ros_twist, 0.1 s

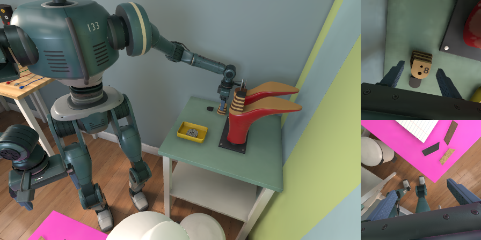R 370 -191 200, 0 0 -100, 0 -100 0, 110. L 137 677 57, 0 1 -100, 62 -79 -1, 71. Base. Camera 802 -69 731, -64 43 -64, 54 84 3

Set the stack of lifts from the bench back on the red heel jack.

right_twist: {linear: {x: 0.000, y: 0.000, z: 0.000}, angular: {x: 0.00, y: 0.00, z: 0.00}}
right_gripper: {position: 0.110}
left_twist: {linear: {x: 0.002, y: 0.005, z: -0.113}, angular: {x: 0.00, y: 0.00, z: 0.00}}
left_gripper: {position: 0.071}
cmd_vel: {linear: {x: 0.000, y: 0.000}, angular: {z: 0.00}}
